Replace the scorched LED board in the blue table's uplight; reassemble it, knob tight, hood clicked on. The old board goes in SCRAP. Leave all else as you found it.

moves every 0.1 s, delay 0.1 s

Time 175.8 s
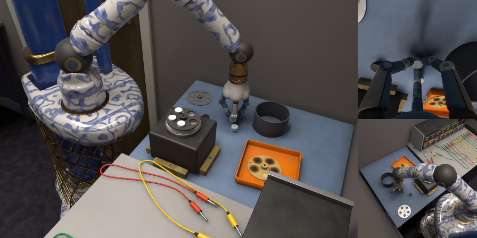C541 R546683468501600500580500439019t500483646i516509647m485509646e483569475

hold
R500488500
R500475500
R500460500
R500450500
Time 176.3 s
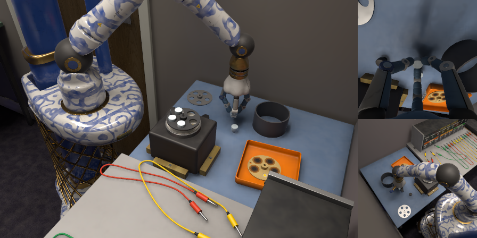C541 R546674468501600500580500440019t500483646i516509647m485509646e479564475

R497443498
R494444494t500505498i493496496m506497497
R488446490t500506498i492495496m507496497
R482450484
R473459477m507496496
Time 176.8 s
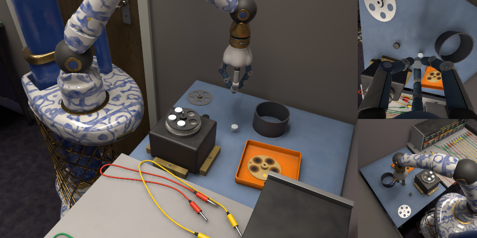C541 R541645464501600500580499440018t500483646i515509646m485509646e465552472

R465471470
R460484466
R456493463
R456499463
R457503463
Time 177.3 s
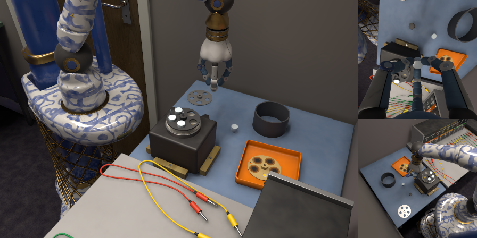C541 R520636446501600500580499440018t500483646i516509646m486508646e447543465

R462512468
R469521474
R482524485
R493521494
R499518500
